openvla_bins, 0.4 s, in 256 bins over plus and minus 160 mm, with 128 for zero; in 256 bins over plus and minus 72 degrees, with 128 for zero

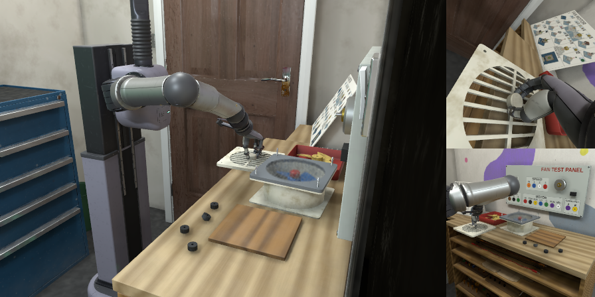R 106 25 1273, -1 94 33, 80 -19 57, 25, tips 12 21 104, 20 58 105, 5 58 105, -8 34 51. Base. Camera 463, 0 -94 -33

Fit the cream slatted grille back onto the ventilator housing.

128 112 122 128 128 128 33 128 128 128 128 128 128 128 128 128 128 128 126 128 128 128
